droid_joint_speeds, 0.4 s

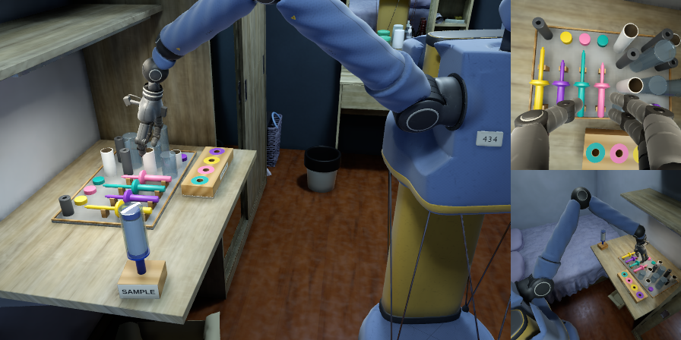R joints -24 136 -113 98 39 23 -71, -88 -1046 1042, -11 -25 -96, -98 18 6, 43, tips 0 -33 176, 15 32 178, -15 32 178. Torso joints 616. Base. Camera 1242 -714 1658, -88 1 -48, 3 100 -2

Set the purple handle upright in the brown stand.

[0.05, -0.22, 0.37, -0.51, -0.03, 0.78, 0.34, 0.72, 0.000, 0.000, 0.000, 0.000, 0.000, 0.000, 0.000, 0.000, 0.000, 0.001, 0.000, 0.000, 0.000]
